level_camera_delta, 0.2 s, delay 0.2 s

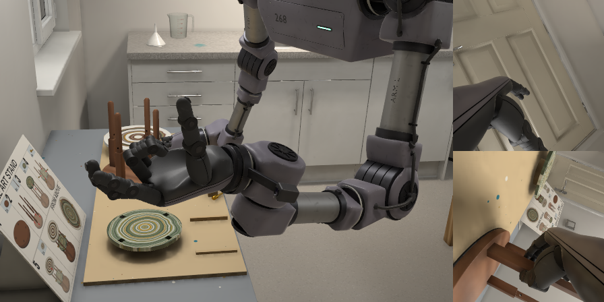R -204 711 1631, -88 27 38, -40 0 -92, 16, tips 15 30 124, 22 61 126, 5 61 125, -12 43 56, -28 41 51. L -86 227 553, -43 -80 -42, 77 -57 29, 96, tips 15 12 123, 26 -105 124, 5 -106 125, -11 -40 66, -27 -38 60. Base. Camera 1629, 1 39 92, 100 -3 0

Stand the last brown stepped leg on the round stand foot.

R501501500500500500485t506534485i498481493m500483492r500500500l500500500 L471507531472507482500t500500500r500500500l500500500
